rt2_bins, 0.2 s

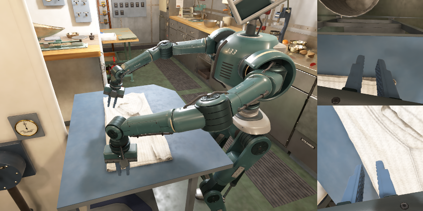R 678 -169 900, 29 1 -96, -96 1 -29, 20. L 570 319 899, 0 -1 -100, 100 1 0, 20. Base. Camera 477 819 1490, -7 -85 -52, -100 8 0

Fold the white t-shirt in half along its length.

0 128 128 128 128 128 128 208 128 128 128 128 128 128 209 129 134 127
